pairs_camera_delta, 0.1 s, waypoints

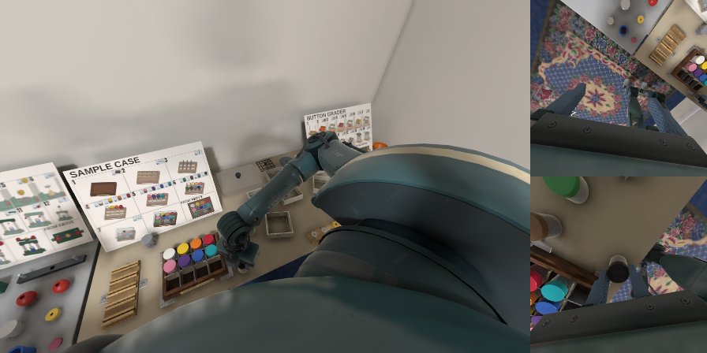R -73 273 558, 0 73 68, 93 24 -27, 34. L -482 257 132, 0 73 68, 71 -48 52, 110. Base. Head -45 43. Camera 1406, 0 -73 -68

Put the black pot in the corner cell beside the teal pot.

R: position x=-3 y=-24 z=-22 rotation rx=+0.0 ry=+0.2 rz=+0.1 grip=-34 | L: position x=+0 y=+0 z=+0 | base forward=+0 left=+0 turn_left=+0.0 | head pan=+0.6 tilt=+0.0
